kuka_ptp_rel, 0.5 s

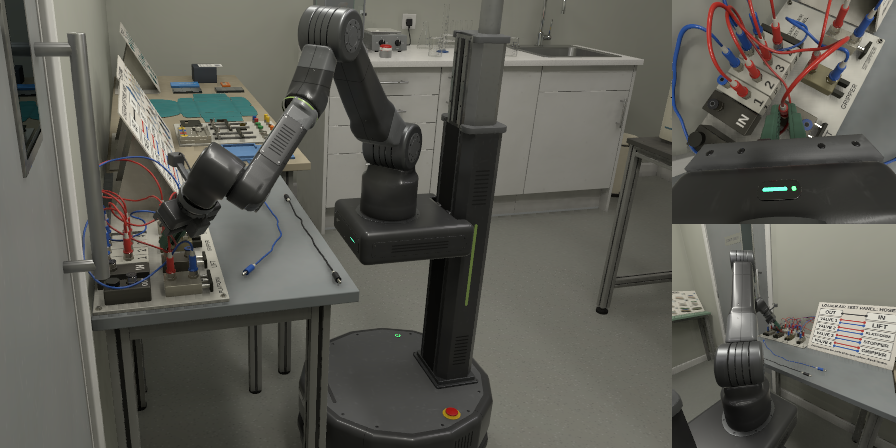R joints -44 55 69 -42 69 119, 619 281 71, 36 -52 -78, -82 -58 0, 11. Torso joints 364. Base. Camera 651 1490 590, -27 -89 -38, -96 28 4

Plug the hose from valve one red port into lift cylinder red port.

PTP_REL {A1 0.06, A2 1.77, A3 0.47, A4 -0.59, A5 -1.64, A6 1.52}
GRIP(0.4)
